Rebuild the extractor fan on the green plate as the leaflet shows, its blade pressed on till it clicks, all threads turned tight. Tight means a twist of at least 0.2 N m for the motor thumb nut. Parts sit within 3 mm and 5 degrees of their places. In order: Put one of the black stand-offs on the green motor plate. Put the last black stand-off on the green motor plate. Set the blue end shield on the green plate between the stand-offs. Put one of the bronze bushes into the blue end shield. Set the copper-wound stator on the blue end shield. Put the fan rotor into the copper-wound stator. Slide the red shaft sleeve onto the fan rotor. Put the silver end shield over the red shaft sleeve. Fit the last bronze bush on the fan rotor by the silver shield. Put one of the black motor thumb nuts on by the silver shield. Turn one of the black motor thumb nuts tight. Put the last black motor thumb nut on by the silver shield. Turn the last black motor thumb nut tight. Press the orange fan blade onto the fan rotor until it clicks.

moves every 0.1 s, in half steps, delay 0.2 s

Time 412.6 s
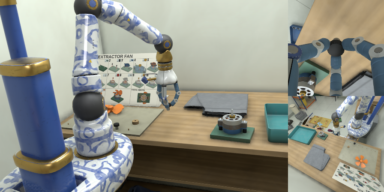C519 R515615556500600500530500595020t500481646i516509646m485509646e450510529

R600490468
R601492469
R601494469
R600498468499498498500
R601500469
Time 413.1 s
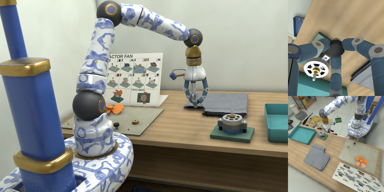C519 R543611547500600500530501595020t500481646i516509646m485509646e468519540

R603502468
R598508469e583558492
R593516471e580562487
R584522476e570560479
R559526483
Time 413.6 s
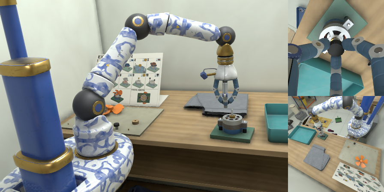C519 R571612539499600499529501596020t500481646i516509646m485509646e492534540

R534526491
R513514497t500510495i489493495m511492494
R503504500
hold
hold
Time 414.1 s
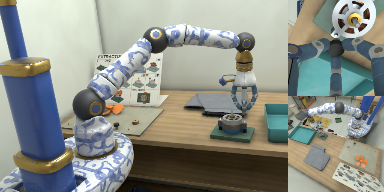C519 R585619535499600499529501596020t500481646i516509646m485509646e505545536

R500514500
R502528499
R503528500
R502522499
R500516500
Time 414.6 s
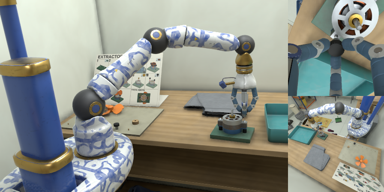C519 R585622535500600499529501596020t500481646i516509646m485508646e505546536

R500512500
hold
hold
hold
R500500500500542500500
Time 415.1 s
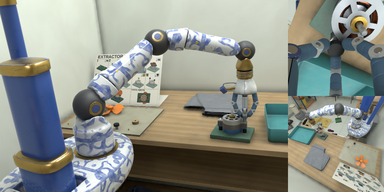C519 R585626535500600499529501596020t500481646i516509646m485508646e506547537

R500500500502586499500
R500500500500600497500e498516520
R498500501499602498500
R498500501500602500500
R500500500500602500500
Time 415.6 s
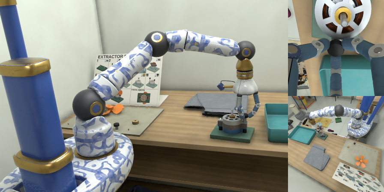C519 R585626534500600499579500561020t500481646i516509646m485508646e505549539

R498500501500602500500
R500500503499602498500e500514516
R500500503499602498500
R500500503500602497500
R500500500500602497500m513493493e500516513
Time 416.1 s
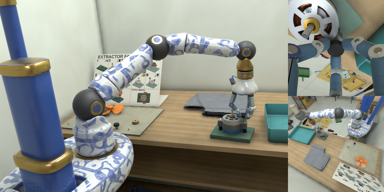C519 R585626534499600499595501468020t500481646i515509646m485508646e506553542

R501498502500602500500
R501498502500602500500
R501500502500602497500
R501500502500600497500
R501498502499602498500e499516511
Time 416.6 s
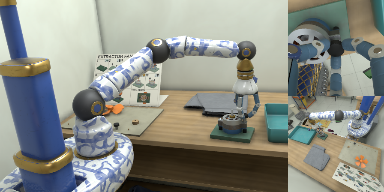C519 R585626534499600500527501404020t500482646i515509646m485509646e506557545

R501498502499602498500
R501498502500594497500t500507497i492494496m510494495
R501500502502558499500t500502499i497498498m503498498
R503498500500520500500t500499500i500500499m499500500
Rt500498500i500501500m498500500
